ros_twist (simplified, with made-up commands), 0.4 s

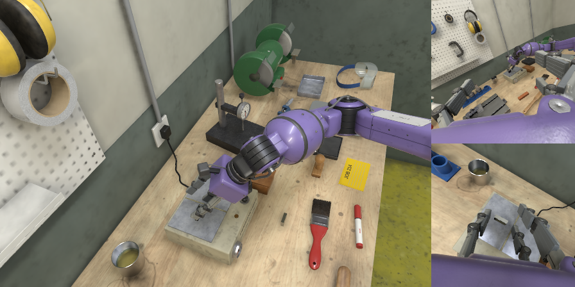R 597 -504 1039, 59 -27 -76, -42 -91 0, 56. L 460 101 1334, 21 -98 -7, -97 -20 -10, 128. Camera 659 -16 1712, -18 -70 -69, -94 34 -9

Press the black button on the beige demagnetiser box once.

right_twist: {linear: {x: -0.170, y: 0.034, z: 0.062}, angular: {x: -0.02, y: -0.03, z: 0.00}}
right_gripper: {position: 0.056}
left_twist: {linear: {x: 0.000, y: 0.000, z: 0.000}, angular: {x: 0.00, y: 0.00, z: 0.00}}
left_gripper: {position: 0.128}
